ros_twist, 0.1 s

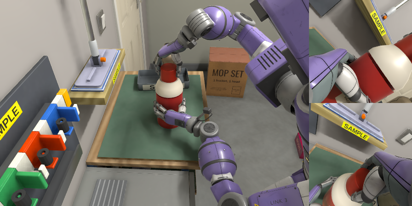R 426 -349 1089, 0 0 -100, 91 -42 0, 54, tips 14 12 124, 21 81 125, 4 82 125, -13 76 121. L 424 -345 952, 11 -99 0, -99 -11 0, 96, tips 15 12 123, 21 -107 124, 4 -106 125, -13 -105 122. Base. Camera 494 434 1575, -1 -78 -63, -100 5 -5

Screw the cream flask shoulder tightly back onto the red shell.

right_twist: {linear: {x: 0.006, y: -0.008, z: -0.001}, angular: {x: 0.00, y: -0.01, z: -1.80}}
right_gripper: {position: 0.039}
right_thumb: {thumb_x: 0.010, thumb_y: -0.002, thumb_z: 0.000}
right_index: {index_x: 0.000, index_y: 0.000, index_z: 0.000}
right_middle: {middle_x: 0.000, middle_y: 0.000, middle_z: 0.000}
right_ring: {ring_x: 0.000, ring_y: 0.000, ring_z: 0.000}
left_twist: {linear: {x: 0.000, y: 0.000, z: 0.000}, angular: {x: 0.00, y: 0.00, z: 0.00}}
left_gripper: {position: 0.089}
left_thumb: {thumb_x: 0.000, thumb_y: 0.000, thumb_z: 0.000}
left_index: {index_x: 0.000, index_y: 0.000, index_z: 0.000}
left_middle: {middle_x: 0.000, middle_y: 0.000, middle_z: 0.000}
left_ring: {ring_x: 0.000, ring_y: 0.000, ring_z: 0.000}
cmd_vel: {linear: {x: 0.000, y: 0.000}, angular: {z: 0.00}}
